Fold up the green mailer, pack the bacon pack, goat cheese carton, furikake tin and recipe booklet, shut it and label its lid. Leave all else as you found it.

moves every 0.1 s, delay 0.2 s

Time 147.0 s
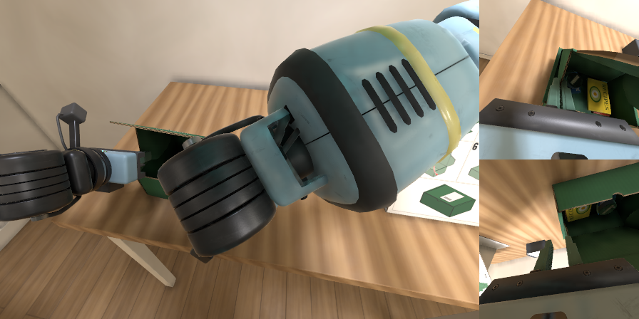C547 R505574308510576564402496520032e568512294 L449582329518560578598493483002e367545261 E501547

R518493530483484513500e567521481
R508495537483484514518
R497499540484484515500
R488504541486484516519
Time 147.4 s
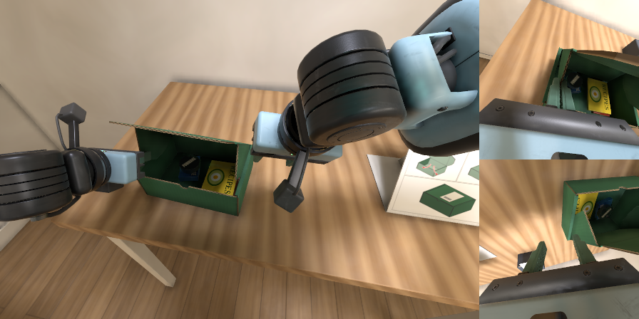C547 R516570317483589543402481500059e600518288 L449582328518560578598493483002e366545261 E501547

R478510540489485516500
R470514537491487515514
R464515533493488513500
R461515529495487512505
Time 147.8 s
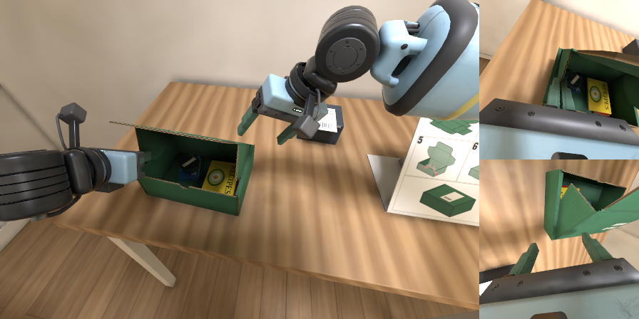C547 R511572332458588521409460487085e604531289 L449582328518560578598493483002e366545261 E501547

R456513523498487510500e458520516
R452511517500488507500e453514514
R450508512502488505500e449511512
R450509509503488504500e448509508
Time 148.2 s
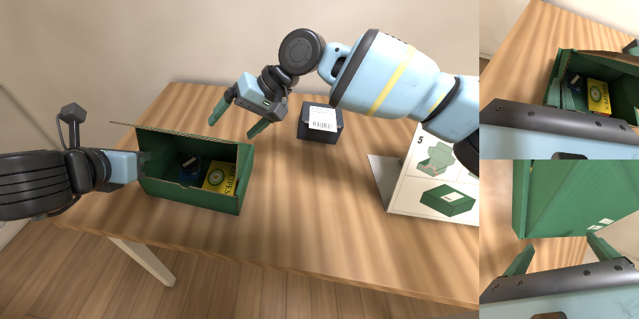C547 R492578346439579503423441473102e589543296 L449582328518560578598493483002e366545261 E501547

R460510502503491503500
R474510494502495502503
R488507494
R495503497501499500500 L500501500500500500518
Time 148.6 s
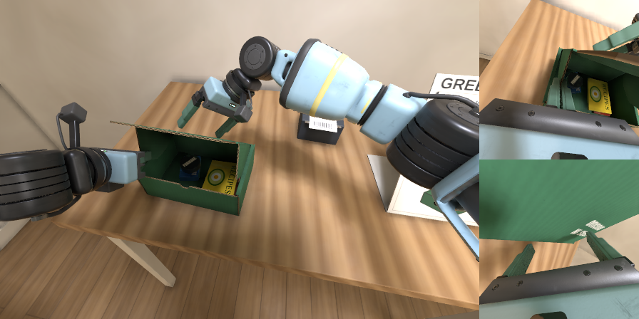C547 R474583349434575495432438461102e569547300 L449582328518560578598493483002e367545261 E501547

L498502500500503503500
L495501499499505505500
L493493492492506505500
R500500498 L491483484484506504500
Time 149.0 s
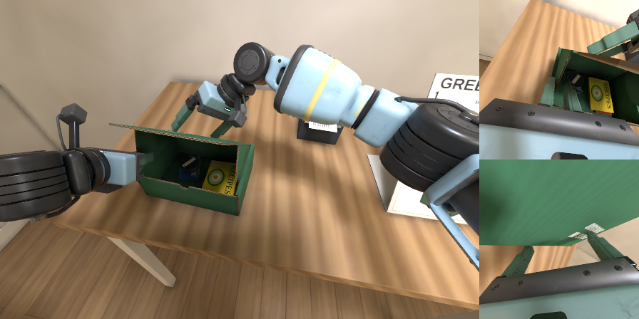C547 R472584348433575495433438460105e567549300 L448583328518561577598496480020e366545260 E501547

L491480479480506503500
L489485480478511502500
L488491483476517501500
L488492484480524501500e496504492
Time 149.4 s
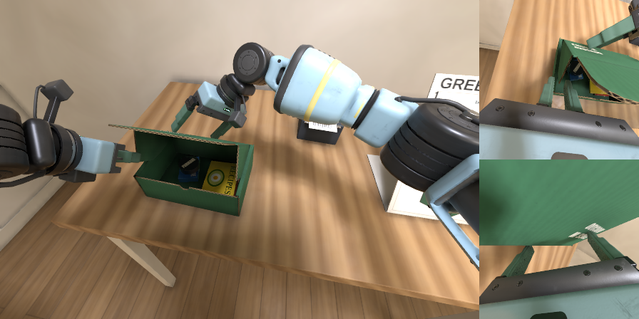C547 R472583348434575495433438460105e567549300 L444576321522578559596495471020e364539256 E501547

L489490484489533502500e496509492
L490490484497540503500
L492490486503542503500
L493492487507542503500
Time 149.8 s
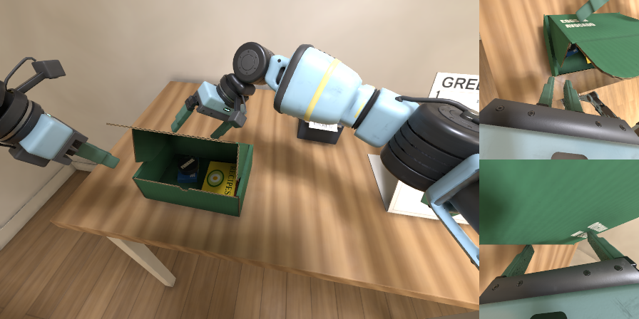C547 R472583347434575495433438460105e567549300 L439572314536589528577488437020e362539251 E501547

R500501500 L493491488509541503500
L493492488510541503500
L494492489510541502500
L494491490510541502500e501497503
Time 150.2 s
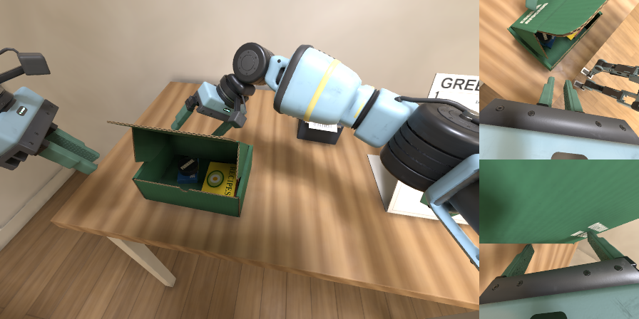C547 R472584348434575495433438460105e567549300 L436568309544589512526500403020e361540249 E501547

L495491490511541502500e501496503
L498491490511541501500e503497507
L502491490511541500500
L512489492511539499510
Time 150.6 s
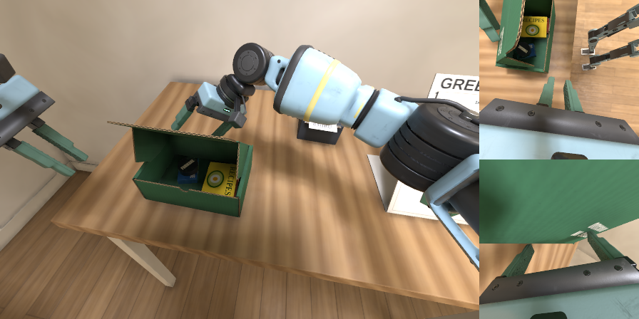C547 R472584348434575495433438460105e567549300 L434564305545589500473514405020e361539250 E501547

L528488493510535496500
L542488496509531494510
R500501499 L550488498507526493500e522496535
R500501499499500500500 L553487499506523492508e527495537
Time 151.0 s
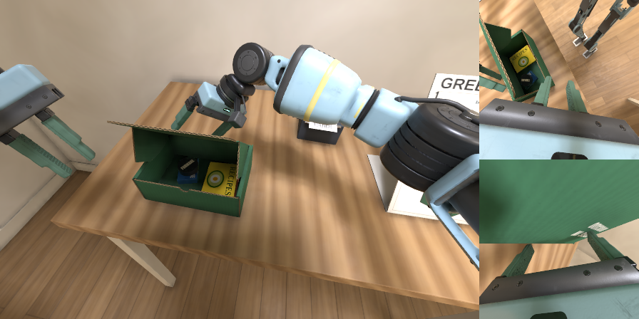C547 R472584348434575495433438460105e567549300 L440560301544589489426528438030e365538257 E501547

R500502499 L553486499505522491500e528496535
R500502499500501500500 L543490499504517492500
L522495499502508496500
hold
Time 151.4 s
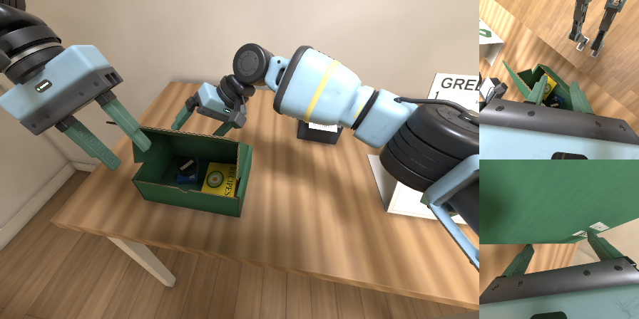C547 R472584347434575495433438461105e567549300 L464553300548585479413543476045e376536273 E501547

hold
hold
L506498507500499500500
L512495513500498500500
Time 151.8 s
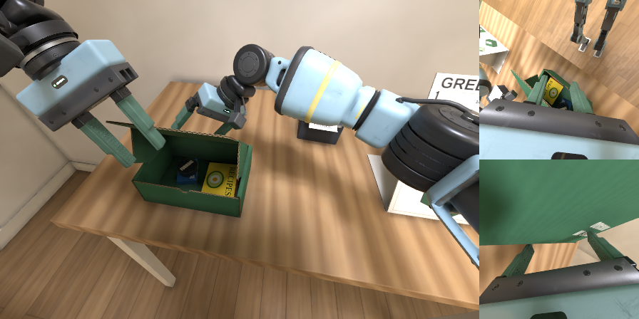C547 R472584347434575496432438461105e568549300 L468553300549584478413545480045e380536277 E501547

L514495515500497500500
L513496514500496500500
L510500511
R499501499500499499500 L506506508501498500500
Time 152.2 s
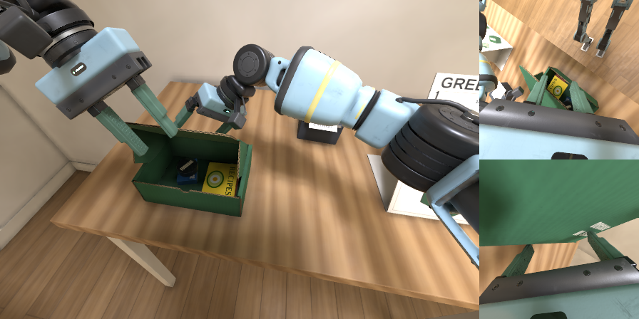C547 R472584347434575496432438461105e567549300 L472550305550584480414546477045e383535280 E501547

R500502499500495499500 L501515502502499500500
R499502497500492500500 L498524497503499500500
L497530496505498497500
L497534497508497494500
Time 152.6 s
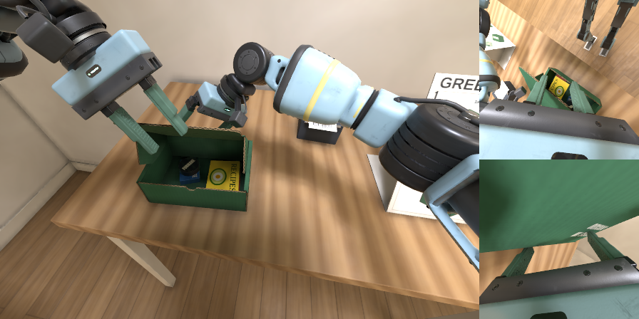C547 R472584348434575495433438459105e566549300 L475552307551584481415547477045e385536282 E501547

R498502496499499499497 L497537500510497492500e477519477
L497537504510497491500
L498534509511497492500
L498531511511497495500
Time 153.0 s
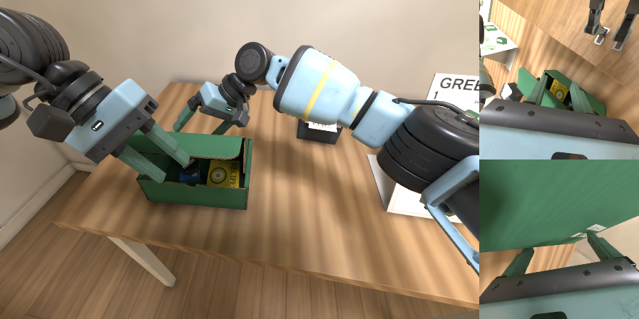C547 R472584349433574494435438456104e566550300 L475564302560580490420558484045e377544275 E501547

R498505495500497498500 L498523513511496503500
R498506495501496498500 L498516514510495510500
R498507496 L499510515508495514500
L500507516505494516500
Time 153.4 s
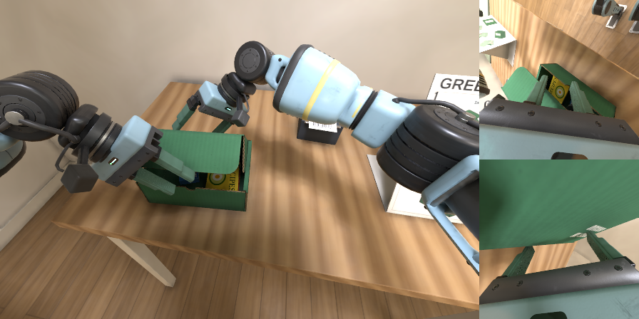C547 R472583348433574493436437455103e566549300 L475577306563578504422563493045e373550269 E501547

L500505515504494516500
L500503513504495515500
L500501512504495515500
L500500513503495514500
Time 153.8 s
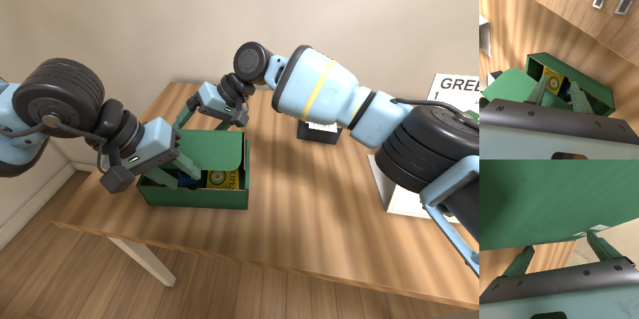C547 R472584347433574492436437455103e565550300 L475581311543589513411544492044e379547277 E501547

R500504497 L501499514503496512500
L501499513503496511500e517486513
hold
L500498503501499502500
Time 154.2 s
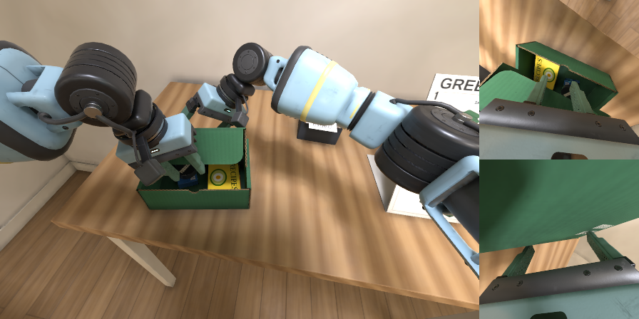C547 R472584347434574491436438455103e565550300 L475581315524595518404526488044e388542284 E501547

L499498502
hold
hold
R499504498503498500500 L499504502501505500500
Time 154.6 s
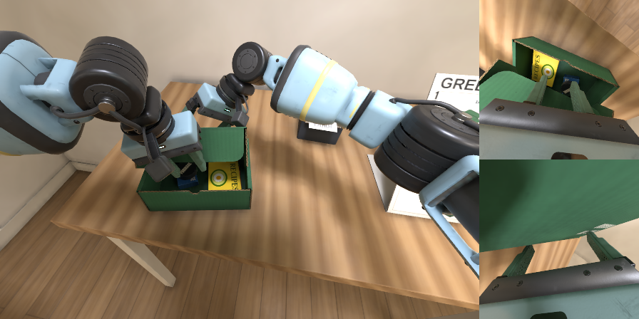C547 R472584347434575491436438454103e565549300 L476581317520596519403523487045e391539287 E501547

R499505497504497500500 L499510503501511500500
R498506496504496500500 L498509502501510500500
R498507495504495500500 L499505500500507500500
R498509495504494500500 L499504499499504500500
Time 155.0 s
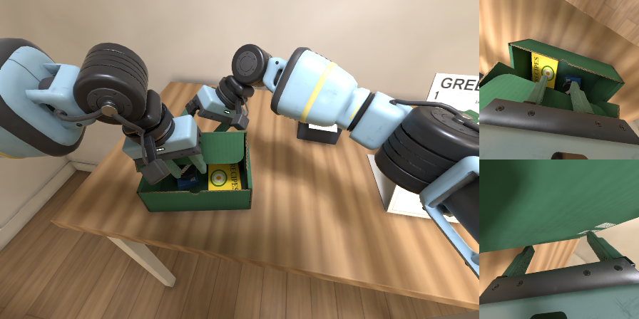C547 R471585346434575492437440451103e566550300 L475583317522596518403522497045e391541286 E501547

R499510495505494500500 L499502496
R499512494505494499500 L499502494
R498514493504494498500 L499502493
R498514492504493497500 L499503492500501500500
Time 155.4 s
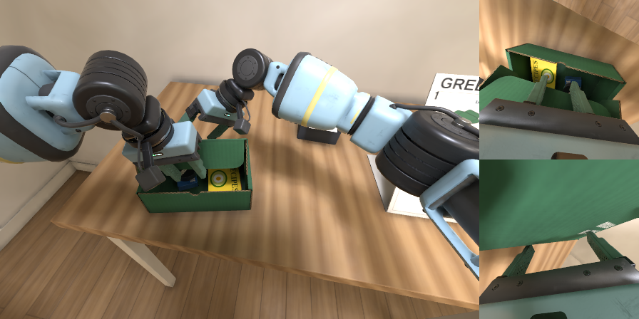C547 R471586346432573493442441444103e566551300 L475584315522596517403522501045e390542286 E501547

R498513493504494497500 L499504493
hold
R499511495 L500501500
hold
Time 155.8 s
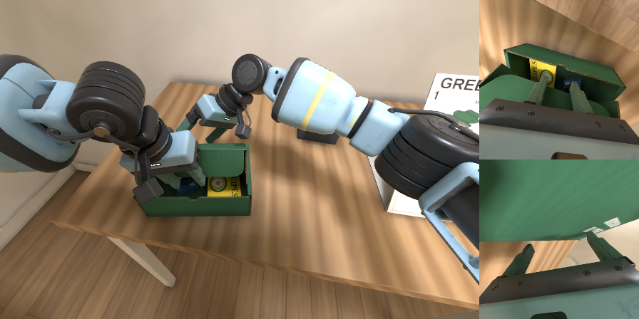C547 R470587345432573492445443439103e567553300 L475586312522596518403523501045e389543285 E501547

hold
R500504497 L500499500
R500499499 L500498500
R500494496 L500489500
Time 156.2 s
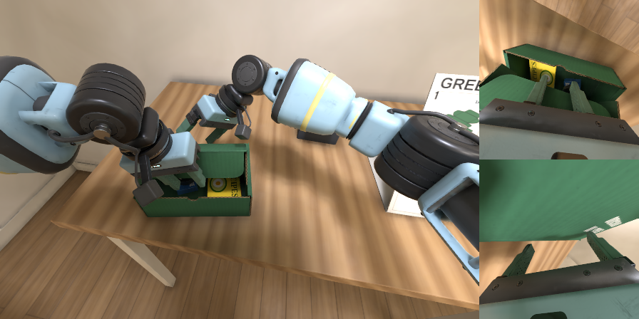C547 R470588345432573492445443439103e567553300 L475586312522596518403523501045e389543285 E501547

R501491491 L500481501
R502491487501498499500 L500477501
R501493486e510494499 L500477502
R500497490501498499500e506494500 L499485502
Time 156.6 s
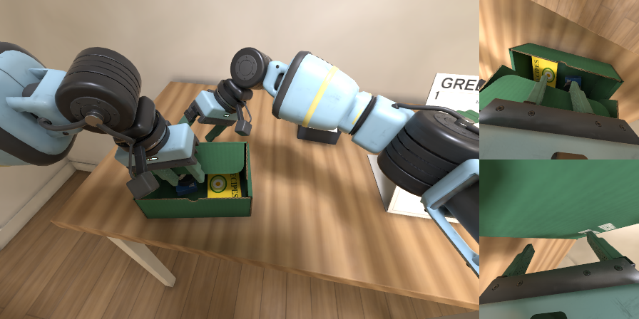C547 R471584343434574492445444438103e567551300 L475581312523596517403523502045e389541285 E501547

hold
R500502498
hold
hold
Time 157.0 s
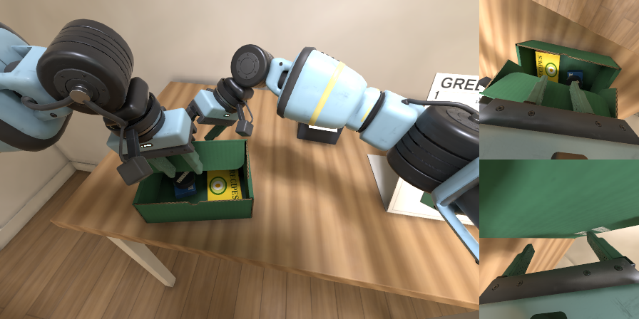C547 R471582340434574491446444437103e570549300 L475576312523596517403523502045e389538285 E501547

R500504497 L500502499504500500500
R500506495500500499500 L500505498508500500500
R500508494 L500506497508500500500
R500508494 L500506497507500500500
R500508494502498500500 L500506496505500501500
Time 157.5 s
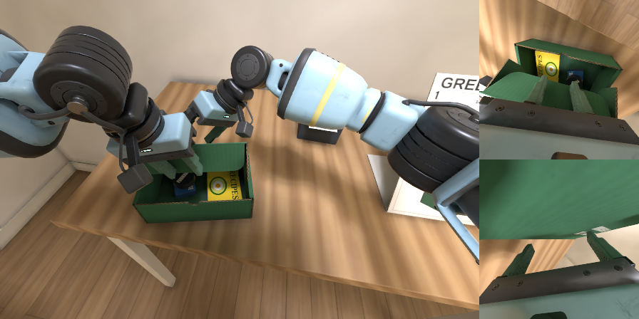C547 R471583339434575492445444437103e570550300 L475577311522595522403522503045e389538285 E501547

R500508495503497500500 L500505496504500501500
R500507496502497499500 L500503497
hold
hold
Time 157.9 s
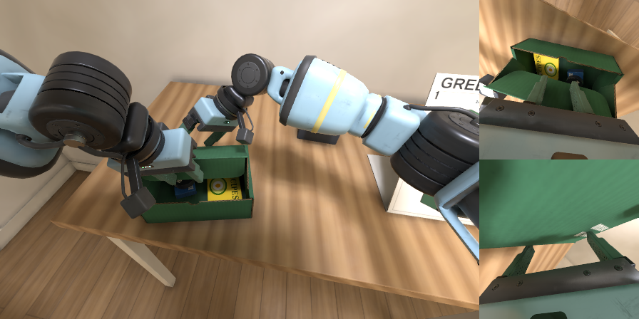C547 R471585337433574492447445436103e572551300 L475579310522593530402521505045e388539284 E501547

hold
R500507497502498499500 L500504497e499497499
R499509495503497499500 L501508492e497500499
R499511495504495499500 L501508489
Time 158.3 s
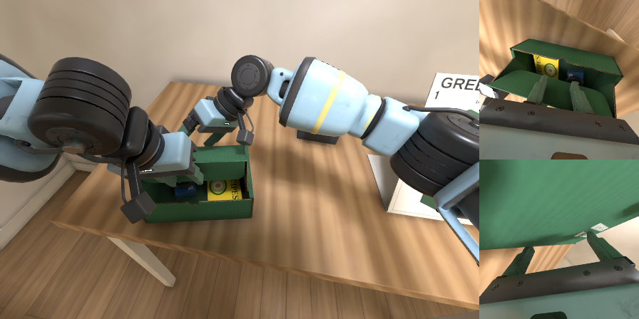C547 R471585337433574492447445435103e572551300 L475580309522593530402521505045e388540284 E501547

R499512496504495499500 L500507488
R499511497504496499500 L500502484
R499510498503497499500 L501497479
R499508498502497499500 L502493476
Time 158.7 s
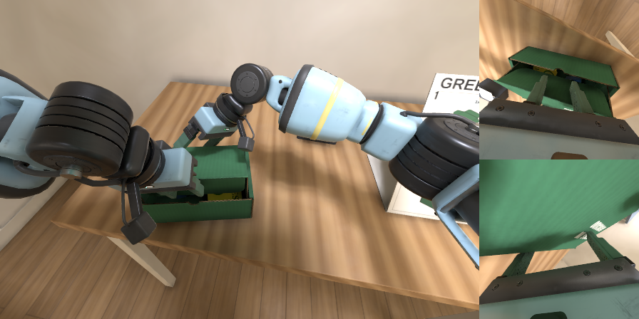C547 R470588336433574491451448430103e572553299 L476583304522593530402521505045e387540284 E501547

R499507499502498499500 L501493477
L500496486
hold
L500500500
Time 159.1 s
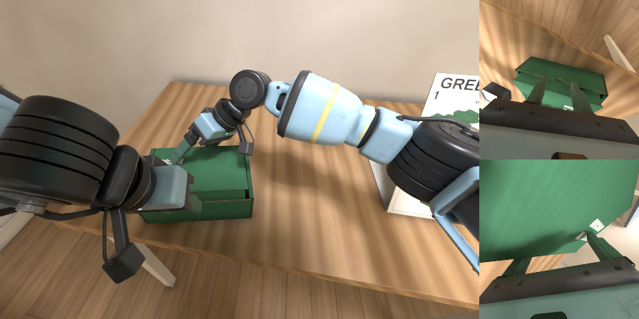C547 R470591335434574491453450427103e572555299 L476581295522593530402521505045e388539284 E501547

hold
R500503500 L498499500499500500500
R500506499501499499500 L485493500494500499500
R500509499 L472488501489500499500
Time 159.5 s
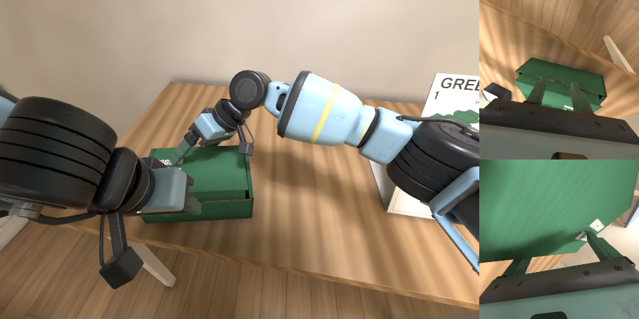C547 R470591335434574491454450427103e572555299 L476581294522593530402521505045e388538284 E501547

R499510500501499499500 L466486501487500499500
R499510500 L468486501487500499500e476497475
R500509500501500500500 L480491501492501500500e486497485
R500508500 L493497500497501500500e496498495
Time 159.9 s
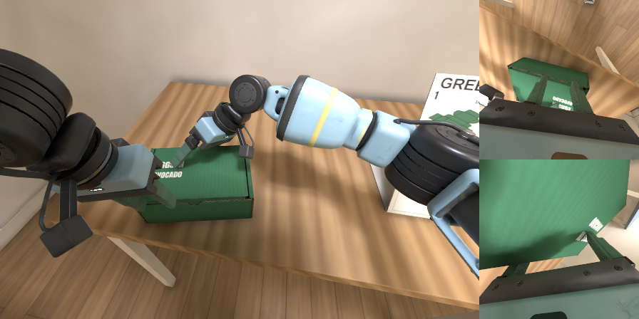C547 R470593335434575491454451426103e572556299 L466576294523596518403523502045e379538276 E501547

R500506500501500499500
hold
hold
hold
L500501501
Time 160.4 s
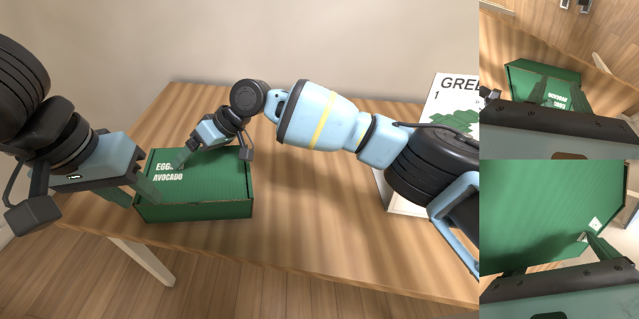C547 R470594335434574491455451426103e572557299 L461574294524597510403524501045e375537272 E501547

hold
L500501501
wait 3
R500507500
R500509500
hold
hold
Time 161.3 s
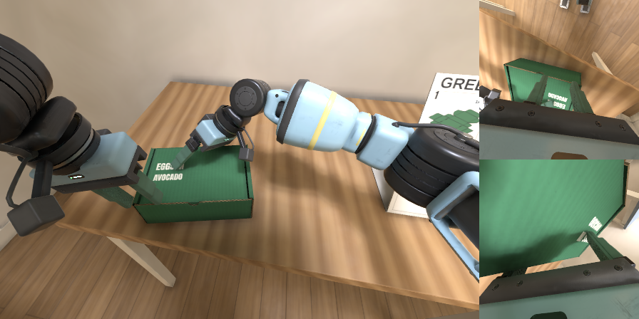C547 R470594335433574491455450426103e572557299 L461574295524597510403524501045e375537272 E501547

R514491502
R527472503e522480500
R534458504e529474498
R537461501502498498487
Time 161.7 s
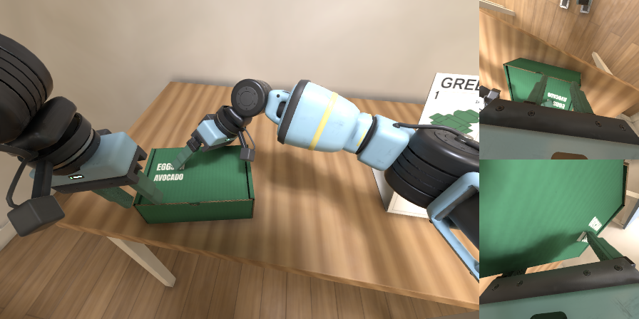C547 R472593335434574490455450426103e574557299 L461574294524597510403524501045e375537272 E501547

R542472495505495496500
R546482488508492495476 L503500503500499500500
R550489483510491494500e541488486 L520495513499494495500
R552493482511490493484e541488483 L538491525499490489500
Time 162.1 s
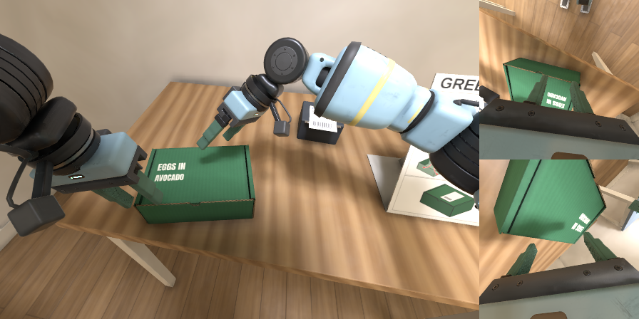C547 R485579336436576492455454423092e587548297 L461574295524597510403524501045e375537272 E501547

R552495482511489492500e540490480 L546490531499488486500
R551495482511489492484e538492478 L547491532499488485500
R550494481511489493500e538493475 L547493533500488485500
R551494481511489493484e537494472 L548495533500487485500
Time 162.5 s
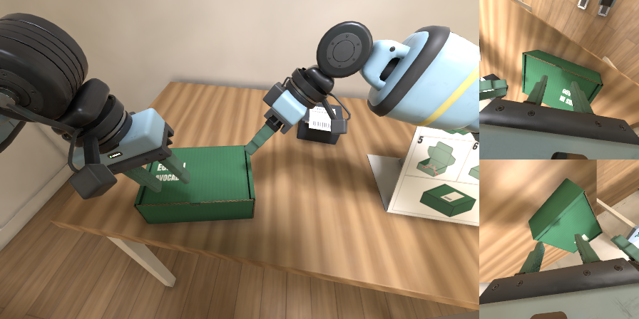C547 R510574328445584497465473410060e605543290 L475571304535593512407536489045e383538280 E501547

R551494482511489492500e535494470 L548497533499487485500
R551494482511490492484 L547500533499487485500
R551495482511490493500 L546504533499487485500
R551494482511489493484 L546505533500487485500
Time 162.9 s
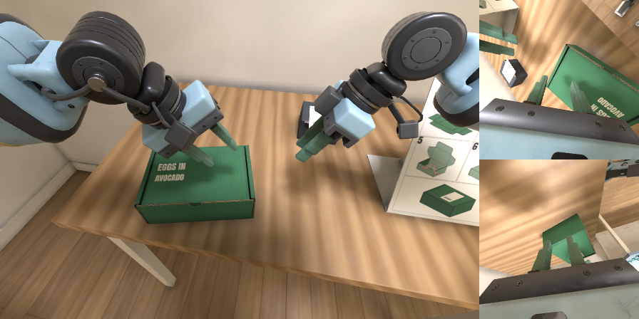C547 R532571320455589504478493403030e621540278 L495569318551584519421555472045e395541289 E501547

R551494482511489492500 L547507533500487485500
R546494483510490493500 L546509533500487485496
R528496489506494496500 L544511532500488485500
L543514532499488486500
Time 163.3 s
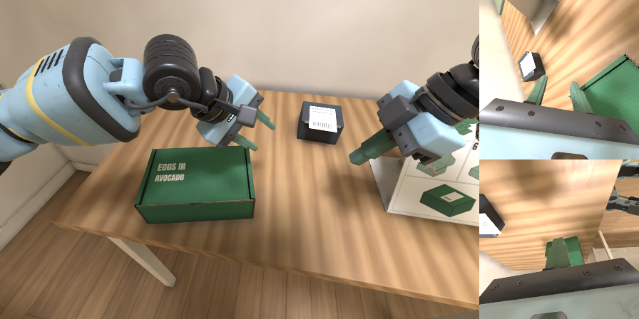C547 R555569312463592514494512401000e635540260 L515571333563572529441569458045e408548295 E501547

R500501501 L542517532499488487500
L541519532500489487500
L541519531500489487500
L538518528500490488500
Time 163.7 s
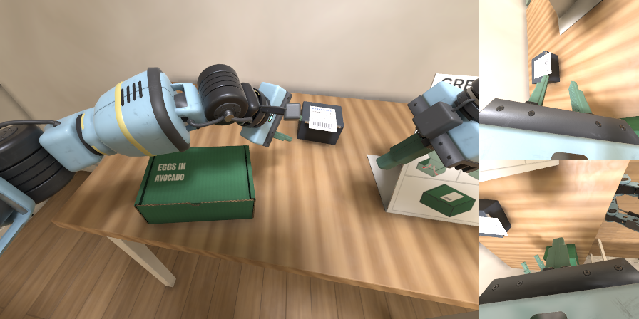C547 R562568309465592517500518402000e639540254 L532576345570560539462577449041e424557299 E501547

L524512517500493492500
hold
L499500502
hold
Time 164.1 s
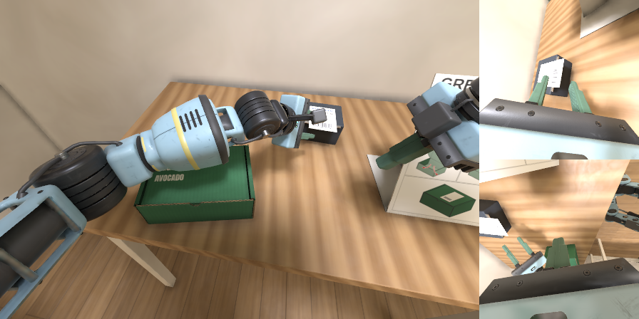C547 R562568309465592517500518402000e639540254 L549584357573548549484582444041e440567298 E501547

hold
hold
hold
hold
L500499499
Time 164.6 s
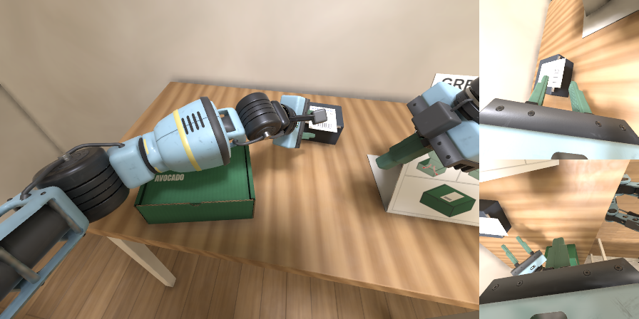C547 R562568309465592517500518402000e639540254 L549584358573547550485582444041e440567298 E501547

hold
hold
L500500501
hold
L507504505
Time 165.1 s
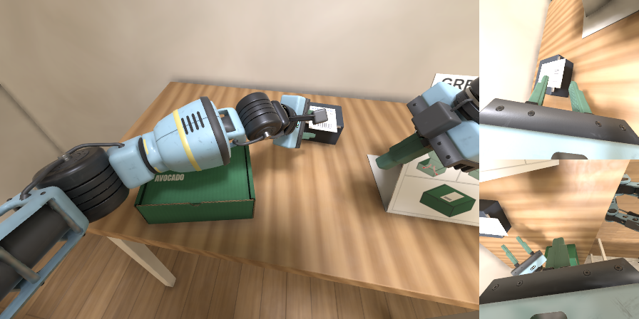C547 R562568309465592517500518402000e639540254 L549584358573547550485582444041e440567298 E501547

L517511515
L523514520500499500500
L523513518
L516507512501499500486
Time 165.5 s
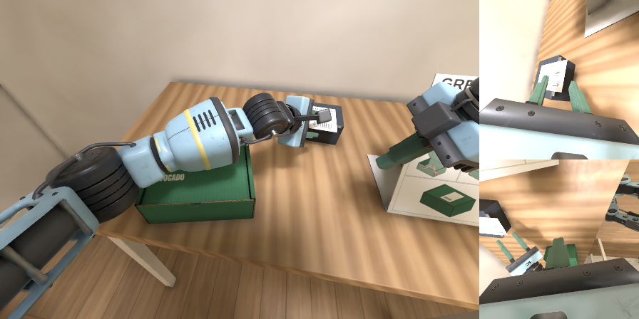C547 R562568309465592517500518402000e639540254 L554587362573547550485582444041e445566297 E501547

L507501506
L501497502500500500474
L499495500
L500496501500500500486
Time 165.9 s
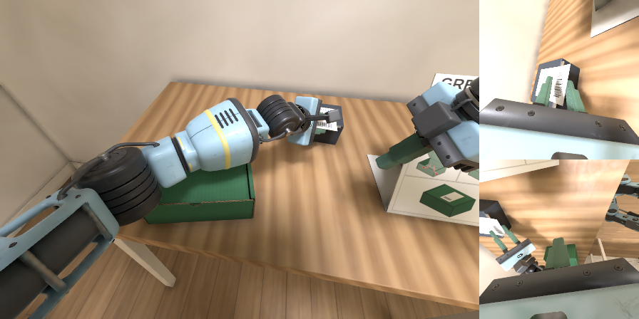C547 R562568309465592517500518402000e639540254 L559589366572547551486582445020e455565296 E501547

L500496500
L500497499
hold
hold
